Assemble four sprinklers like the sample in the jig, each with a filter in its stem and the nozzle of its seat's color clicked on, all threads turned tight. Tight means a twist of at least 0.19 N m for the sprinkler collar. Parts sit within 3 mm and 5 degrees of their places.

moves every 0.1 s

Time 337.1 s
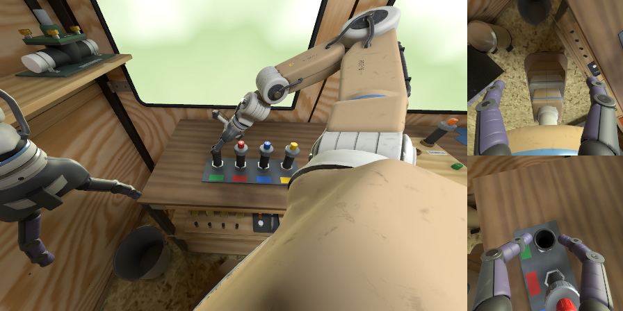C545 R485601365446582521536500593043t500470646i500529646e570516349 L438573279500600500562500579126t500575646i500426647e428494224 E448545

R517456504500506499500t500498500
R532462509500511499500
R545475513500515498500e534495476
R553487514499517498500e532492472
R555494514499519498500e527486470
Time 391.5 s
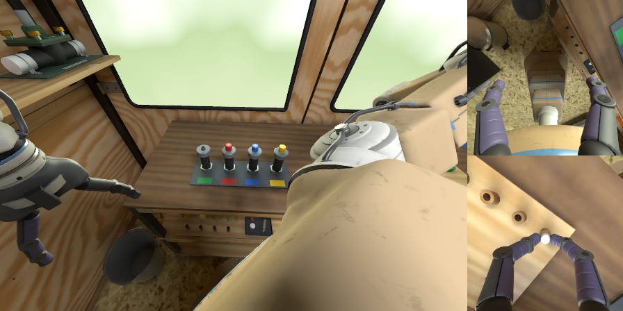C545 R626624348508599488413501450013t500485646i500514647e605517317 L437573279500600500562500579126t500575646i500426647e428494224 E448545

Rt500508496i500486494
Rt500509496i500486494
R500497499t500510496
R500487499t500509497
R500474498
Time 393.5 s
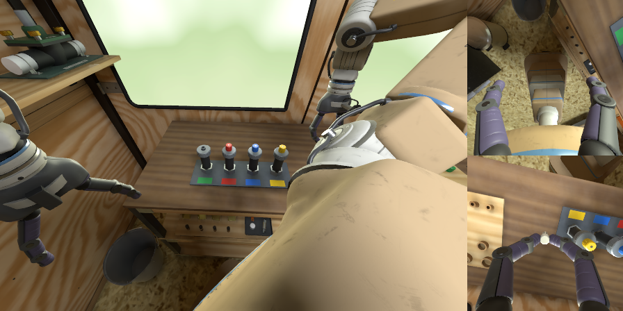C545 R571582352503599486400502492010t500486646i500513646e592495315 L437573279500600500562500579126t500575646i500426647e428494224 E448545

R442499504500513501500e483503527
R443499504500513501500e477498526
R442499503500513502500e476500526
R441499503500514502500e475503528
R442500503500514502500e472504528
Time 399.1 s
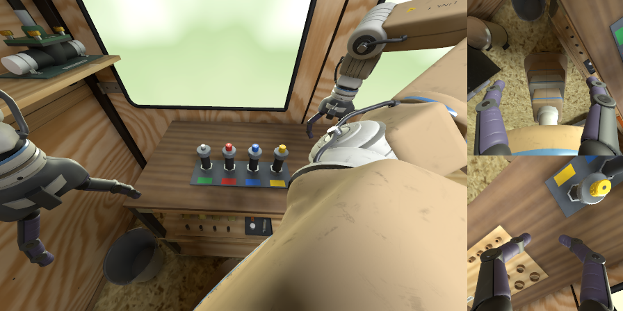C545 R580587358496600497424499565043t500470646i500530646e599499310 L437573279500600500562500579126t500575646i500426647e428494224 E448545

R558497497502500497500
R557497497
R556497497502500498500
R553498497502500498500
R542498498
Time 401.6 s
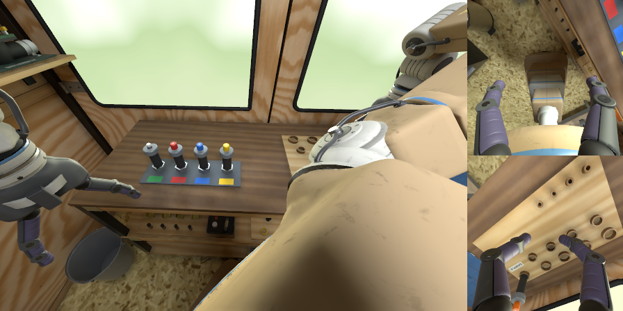C545 R617586357500600500424500565043t500470646i500530646e601499305 L437572279500600500562500579126t500575646i500426647e428494224 E448545

B451464500
B451465500
B454467500
B455468500
B459470500
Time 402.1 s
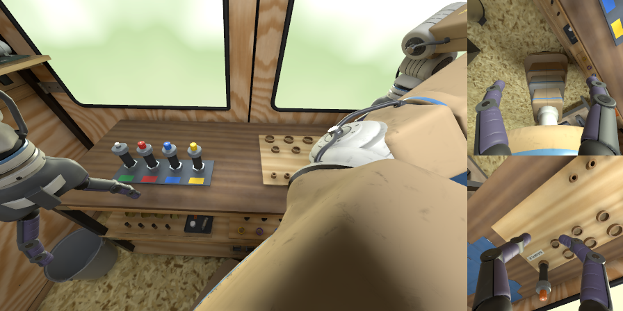C545 R617586357500600500424499565043t500470646i500530646e600499305 L437572279500600500562500579126t500575646i500426647e427494224 E448545

B462472500
B467476499
B471479499
B476483500
B482487500
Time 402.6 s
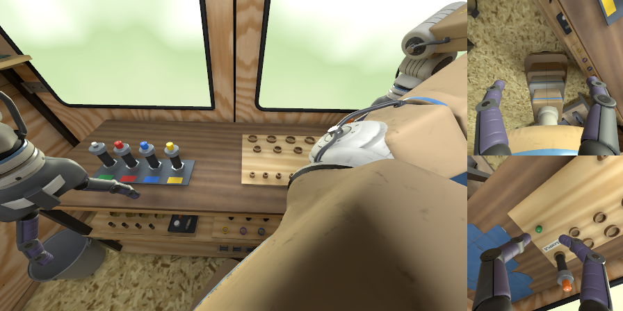C545 R617586357499600500424499565043t500470646i500530646e600499305 L437572279500600500562500579126t500575646i500426647e427494224 E448545

B486490500
B491494500
hold
hold
hold
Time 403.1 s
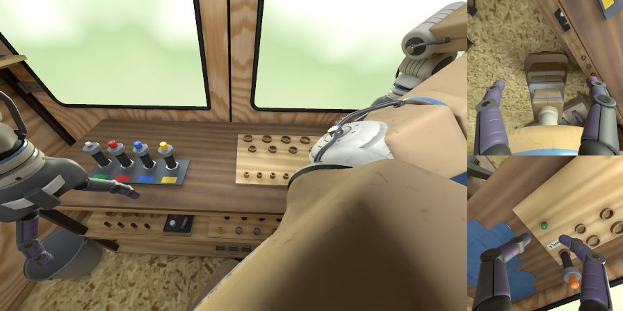C545 R617586357500600500424499565043t500470646i500530646e600499305 L437572279500600500562500579126t500575646i500426647e427494224 E448545

hold
hold
hold
hold
hold
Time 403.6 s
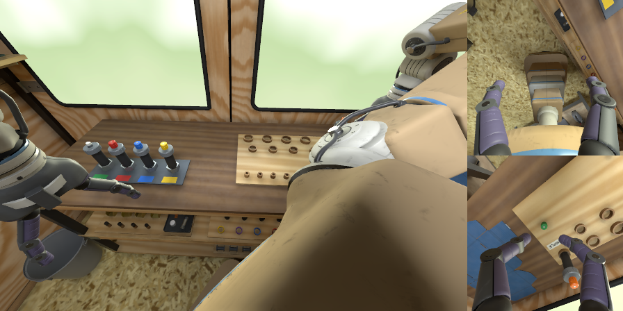C545 R617586357500600500424499565043t500470646i500530646e600499305 L437572279500600500562500579126t500575646i500426647e428494224 E448545

R502507501
R505516505
R509527509
R512535512
R512540513
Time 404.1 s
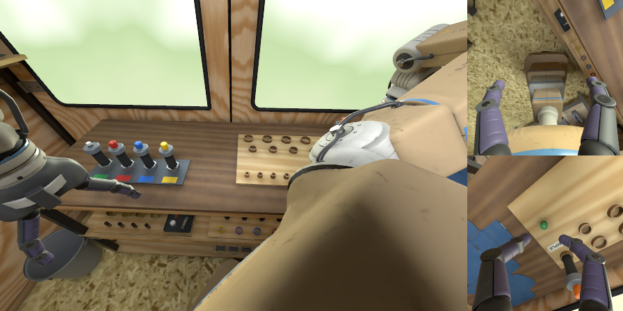C545 R620597361499600500424499565043t500470646i500530646e603506311 L437573279500600500562500579126t500575646i500426647e428494224 E448545

R511541512500500499500
R509541510
R507538507
R504530503501499499500
R502520500
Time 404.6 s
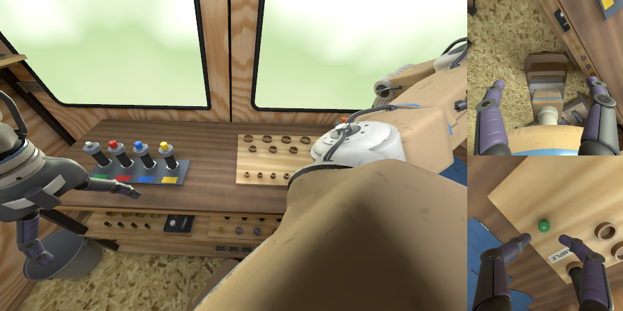C545 R625618366500600499424500565043t500470646i500530646e604520320 L437572279500600500562500579126t500575646i500426647e427494224 E448545

R500509499
hold
hold
hold
R499507496t500505500i500495500
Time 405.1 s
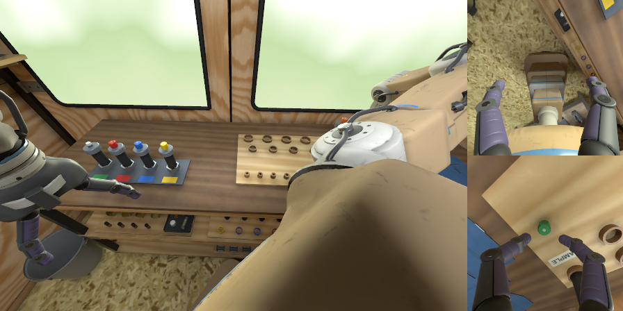C545 R625621366500600500423500564043t500470646i500530646e604521321 L437573279500600500562500579126t500575646i500426647e428494224 E448545

R498515494500501500500
R498518495
R499516497t500503499i500495499
R500509499t500499500i500500501
R500502499t500503499i500495499
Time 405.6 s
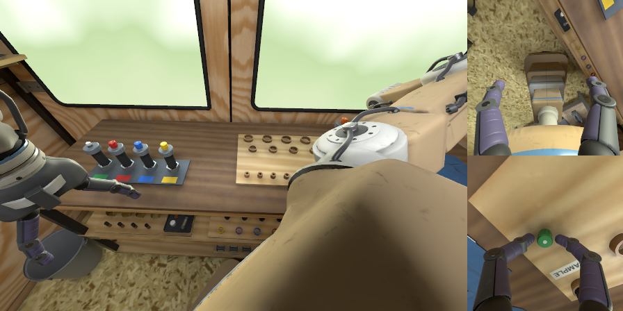C545 R624629365500600500424500565033t500475645i500524646e605526321 L437572279500600500562500579126t500575646i500426647e427494224 E448545

Rt500500501i500501501
Ri500501500
Rt500503501i500496501
Rt500505500i500495500
Rt500505500i500495500
Rt500505500i500494500
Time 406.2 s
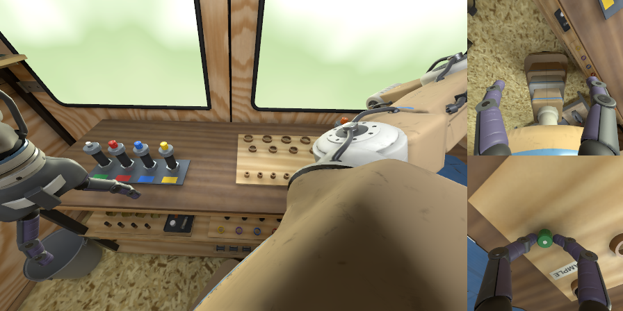C545 R624629365500600500424500565023t500480646i500519647e605526321 L437572279500600500562500579126t500575646i500426647e427494224 E448545

Rt500505500i500495500
Rt500503499i500495498
Rt500508496i500487494
Rt500514494i500479490
R499497498t500515493i500478490
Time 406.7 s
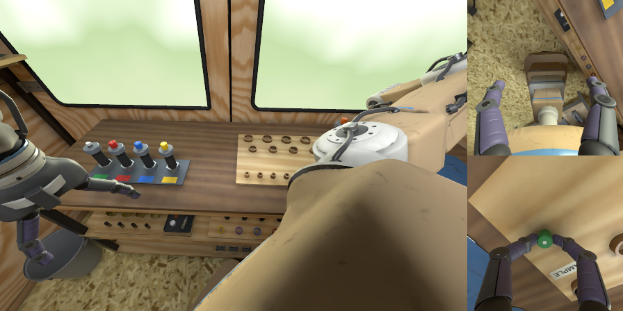C545 R624629365500600500424500565018t500482646i500517646e605526321 L437572279500600500562500579126t500575646i500426647e428494224 E448545

R497487498t500515494i500479491
R492476498
R476472498
R459475498
R448479497
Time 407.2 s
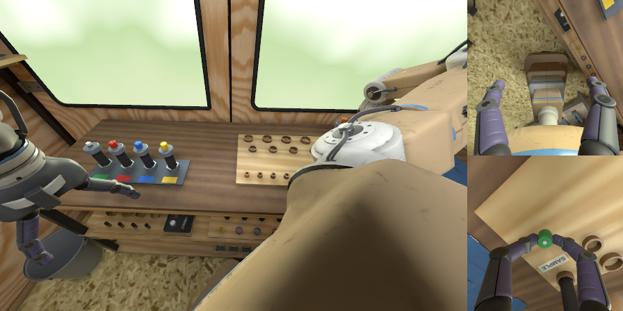C545 R612618364501600500424500565018t500482645i500517646e605519317 L437573279500600500562500579126t500575646i500426647e428494224 E448545

R446482497
R443484498
R443484498
R444484497
R443484497
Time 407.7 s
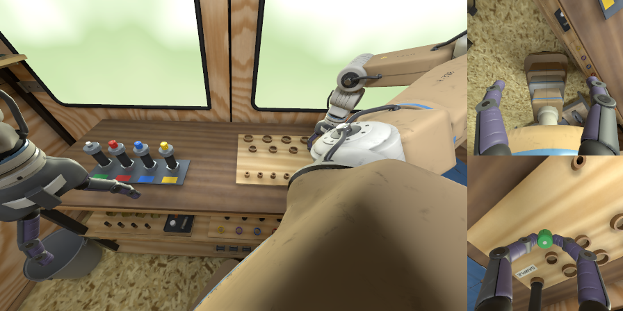C545 R583610364501600500424501565018t500482645i500517646e603515318 L437573279500600500562500579126t500575646i500426647e428494224 E448545

R444484497e487499520
R443484497e482495524
R444484497e477491526
R444484498e473489527
R445484498e469488526
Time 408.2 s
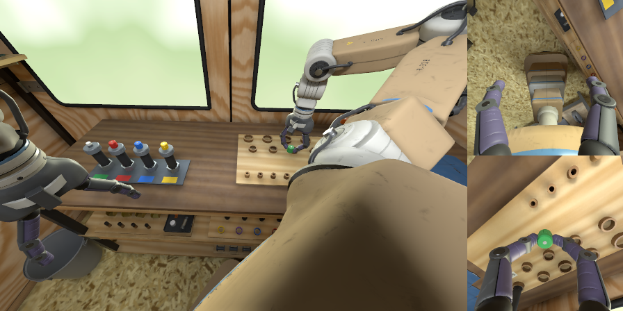C545 R554602363501600500424501565018t500482645i500517646e594512330 L437573279500600500562500579126t500575646i500426647e428494224 E448545

R444484498e464485525
R444483497e462484522
R442483498501499501500e457484521
R442483498e454483517
R442483498e451482513
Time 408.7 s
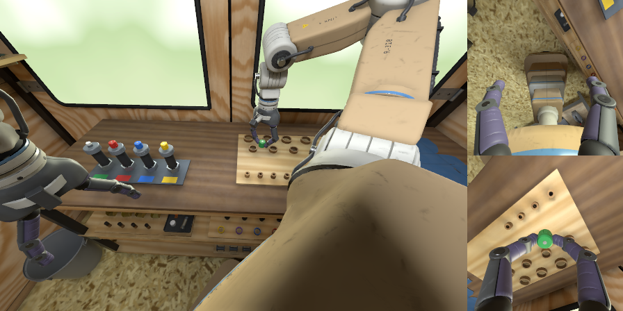C545 R525595362502600500424501565018t500482645i500517646e572503341 L438572279500600500562500579126t500575646i500426647e428494224 E448545

R444482498e452484508
R444482499
R443482499
R443483498e451495503
R444483498e454504505
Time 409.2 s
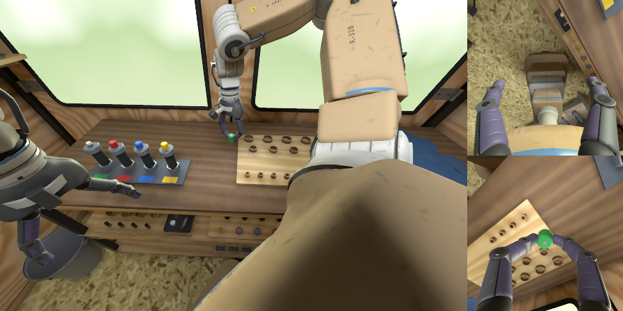C545 R496587361502600500424501565018t500482645i500517646e547496343 L438572279500600500562500579126t500575646i500426647e429494224 E448545

R447484498e456508504
R459487498e463506500
R471490498
R485494498
hold
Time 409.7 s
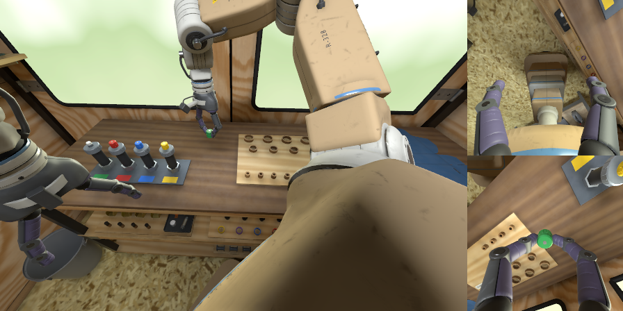C545 R480582361501600500424501565018t500482645i500517646e531497343 L438572279500600500562500579126t500575646i500426647e429494224 E448545

hold
hold
hold
hold
B502502500
B507505500
